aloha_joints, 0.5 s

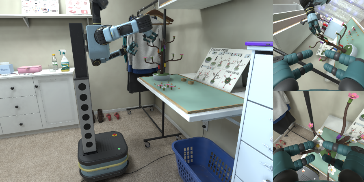R joints 105 38 -84 118 70 -71 148, 503 -12 1151, 62 34 -70, 47 -88 0, 16, tips 19 -16 108, 19 16 108, -19 16 109, -19 -16 109. L joints -16 34 19 121 130 -60 -48, 422 200 1097, 42 -89 17, -32 -32 -89, 24, tips 18 20 109, 19 -20 109, -19 -20 109, -19 20 109. Torso joints 710. Base. Camera -69 -1425 1168, 27 92 -29, 96 -29 -3
[-0.277, 0.594, 0.324, 2.115, 2.261, -1.039, -0.833, 0.21, 0.018, 0.020, 0.109, 0.019, -0.020, 0.109, -0.019, -0.020, 0.109, -0.019, 0.020, 0.109, 1.827, 0.659, -1.471, 2.061, 1.221, -1.236, 2.585, 0.14, 0.019, -0.016, 0.108, 0.019, 0.016, 0.108, -0.019, 0.016, 0.109, -0.019, -0.016, 0.109, 0.710, 0.000, 0.000, 0.000]

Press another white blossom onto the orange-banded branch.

[-0.279, 0.596, 0.327, 2.120, 2.262, -1.037, -0.829, 0.21, 0.018, 0.020, 0.109, 0.019, -0.020, 0.109, -0.019, -0.020, 0.109, -0.019, 0.020, 0.109, 1.847, 0.589, -1.487, 1.938, 1.249, -1.214, 2.535, 0.14, 0.019, -0.016, 0.109, 0.019, 0.016, 0.109, -0.019, 0.017, 0.109, -0.019, -0.016, 0.109, 0.709, 0.000, 0.000, 0.000]
